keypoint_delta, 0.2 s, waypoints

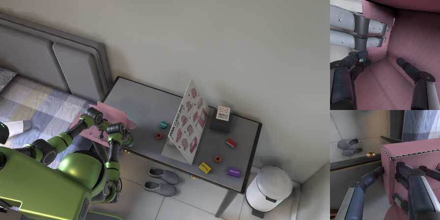R -238 1590 802, -26 93 27, -89 -34 32, 4, tips 0 -8 144, 12 13 145, -12 13 145. L -264 1577 863, 72 69 -6, -67 72 20, 58, tips 0 34 145, 12 -45 146, -12 -37 146. Base. Camera 1633, 1 84 55, 100 -1 0

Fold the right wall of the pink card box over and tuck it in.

R501500500494498501502501498t500508497i500489495m500488494 L505509497490507503499504502t500513502i500525500m500500500 B500500500
